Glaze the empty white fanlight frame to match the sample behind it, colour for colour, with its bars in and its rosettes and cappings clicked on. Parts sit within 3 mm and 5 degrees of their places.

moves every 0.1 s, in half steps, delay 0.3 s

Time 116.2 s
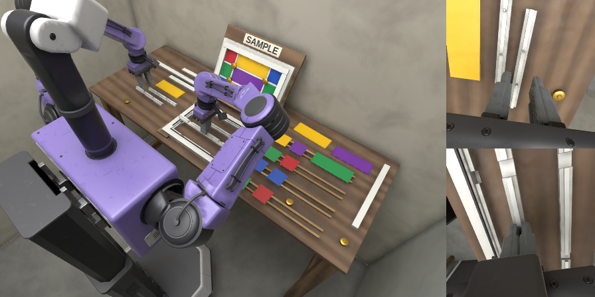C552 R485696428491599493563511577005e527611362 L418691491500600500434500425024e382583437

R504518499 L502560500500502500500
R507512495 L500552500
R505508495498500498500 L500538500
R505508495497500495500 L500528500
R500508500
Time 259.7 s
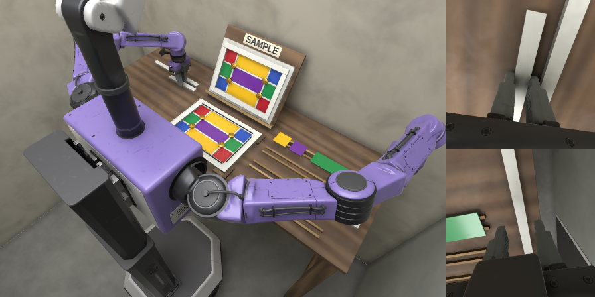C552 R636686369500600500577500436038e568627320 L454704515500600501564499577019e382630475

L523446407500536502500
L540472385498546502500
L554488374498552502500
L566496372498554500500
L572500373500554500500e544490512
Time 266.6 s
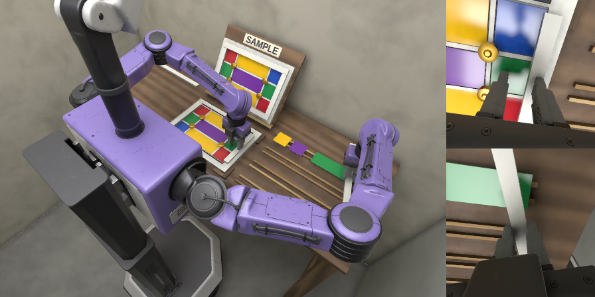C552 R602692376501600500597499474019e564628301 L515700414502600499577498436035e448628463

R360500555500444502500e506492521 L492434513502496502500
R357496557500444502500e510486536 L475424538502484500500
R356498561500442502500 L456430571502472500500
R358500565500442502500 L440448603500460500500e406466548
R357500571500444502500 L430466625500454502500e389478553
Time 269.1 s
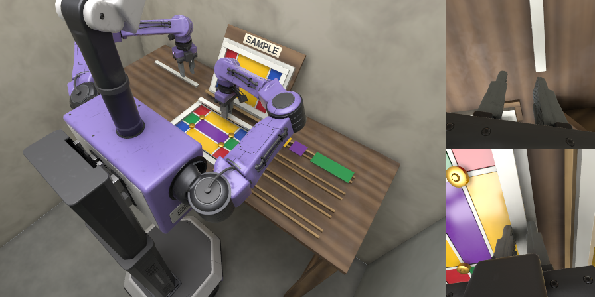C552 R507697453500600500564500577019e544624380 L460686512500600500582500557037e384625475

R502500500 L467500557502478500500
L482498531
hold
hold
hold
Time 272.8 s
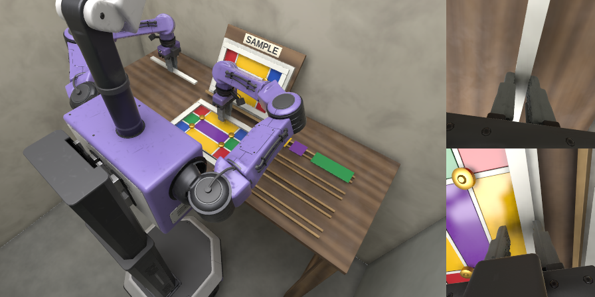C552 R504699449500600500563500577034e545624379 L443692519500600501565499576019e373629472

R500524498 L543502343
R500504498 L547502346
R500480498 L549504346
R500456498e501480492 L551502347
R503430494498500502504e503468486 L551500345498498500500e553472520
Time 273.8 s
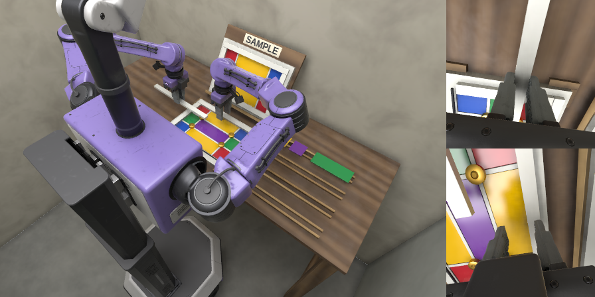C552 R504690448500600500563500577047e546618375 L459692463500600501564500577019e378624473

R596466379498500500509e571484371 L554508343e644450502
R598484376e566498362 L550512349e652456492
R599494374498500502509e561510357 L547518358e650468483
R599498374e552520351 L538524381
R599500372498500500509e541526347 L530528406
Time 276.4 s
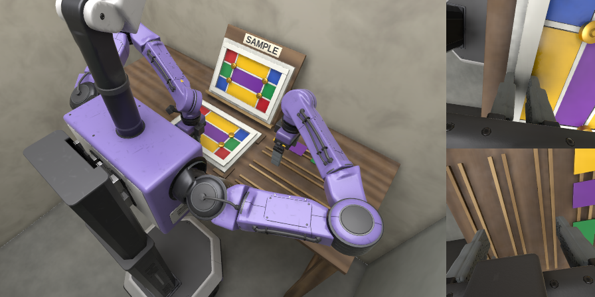C552 R553677386500600500563500577094e565625303 L476700415500600500564500577019e423614472

hold
L502502502
L500502500
L498502500
hold
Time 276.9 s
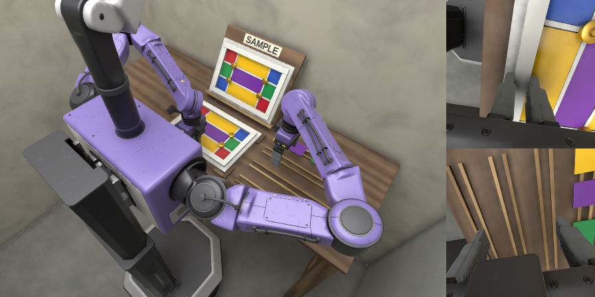C552 R553677386500600500563500577094e565626303 L476701416500600500564500577019e423614473

hold
hold
L498502500500500500515
L500500500
L500498500
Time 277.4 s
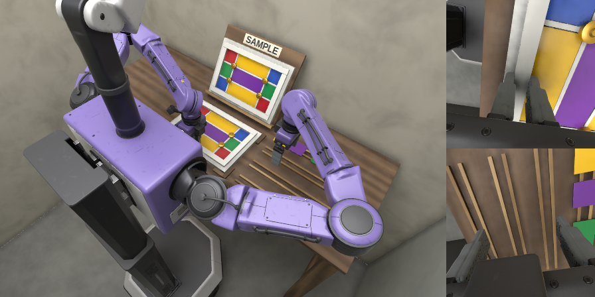C552 R553677386500600500563500577094e565626303 L476701416500600500563500577019e423614472

L500492500
L500488500
L502486502
L512488514
L524492527
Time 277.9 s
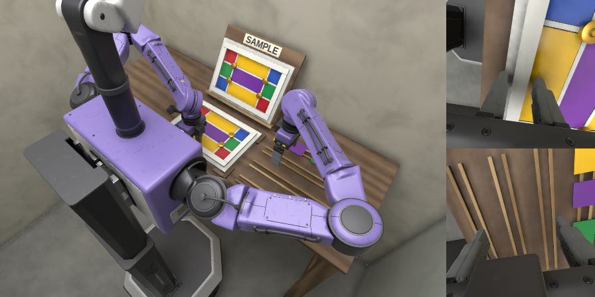C552 R553677386500600500563500577094e565626303 L476700416500600500563500577034e422614472

L524504527e497510506
L517514519e503518507
L506524509
L503526505
L502528502
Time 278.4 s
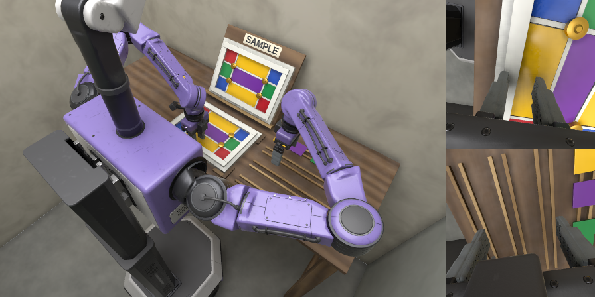C552 R553677386500600500563500577094e565626303 L479700419500600500563501577034e422614473

L501524504
L502506502502500498500
L502484502
L502460502e485478495
L501436506502500498504
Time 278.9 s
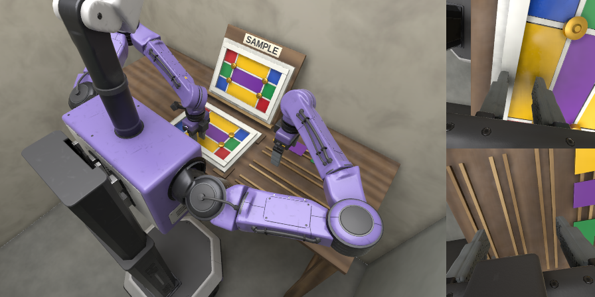C552 R553677386500600500563500577094e565625303 L479700419499600499563502577035e422615473

L493410515
L484400532500500498509
L471402558e404474501
L458416584500500500511e383494507
L446438606e370518510
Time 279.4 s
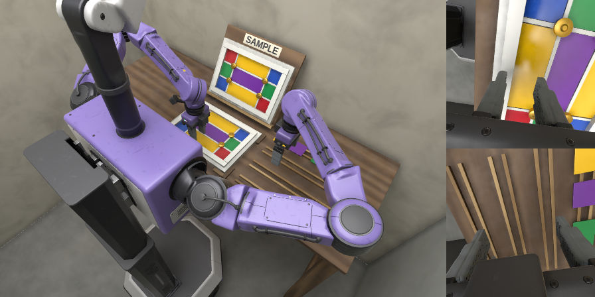C552 R553677386500600500563500577094e565626303 L478687422500600500563500577048e416609472

L439460621500500502511e368534508
L436478626e371546503
L435490630502500502510e378554498
L433496632
L433498632502500502510
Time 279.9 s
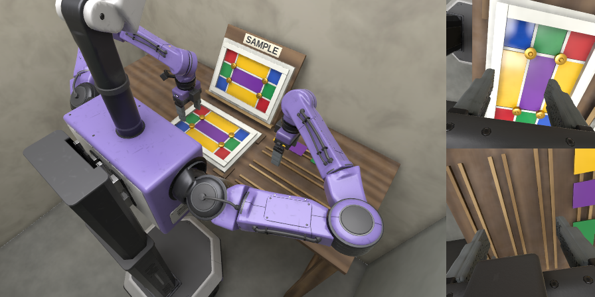C552 R553677386500600500563500577094e565625303 L469677442500600499563500577080e393612473

L436500626
L439502619502500500505
L448502602
L458502582
L472502554
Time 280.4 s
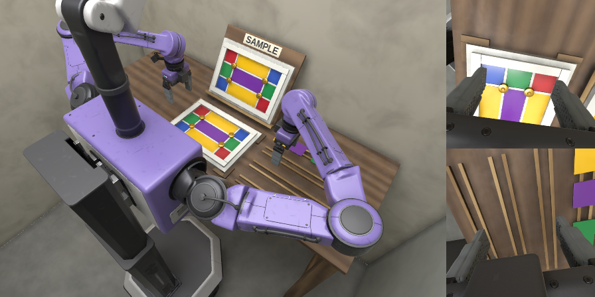C552 R553677386500600500563500577094e565626303 L458677463500600500563500577094e374622471

hold
L494502513500500502500
L497500506
hold
hold
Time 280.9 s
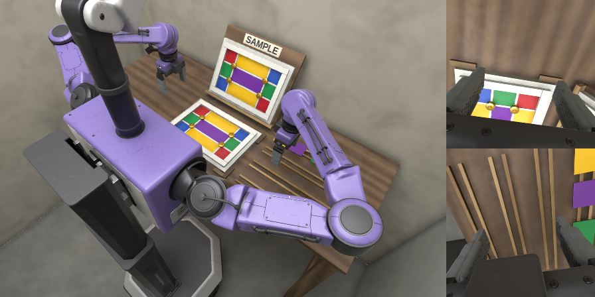C552 R553677386500600500563500577094e565626303 L453677473500600500563500577094e369625469

hold
hold
hold
hold
hold
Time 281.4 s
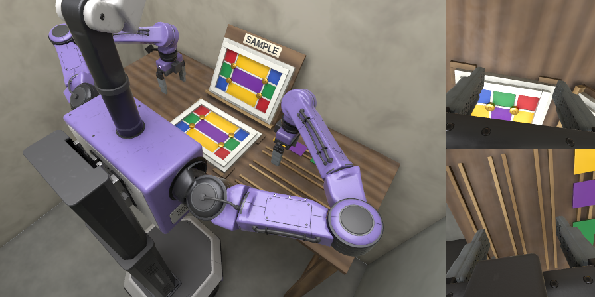C552 R553677386500600500563500577094e565626303 L452677473500600500564500577094e369625469

hold
hold
hold
hold
hold
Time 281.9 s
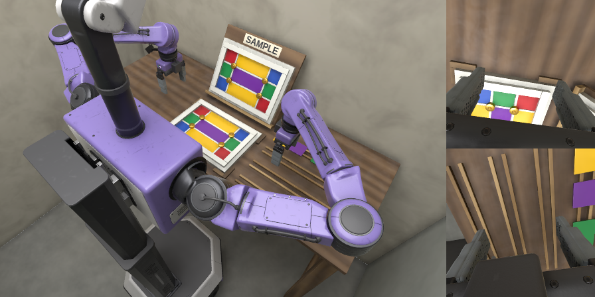C552 R553677386500600500563500577094e565626303 L453677474500600500564500577094e369625469

done
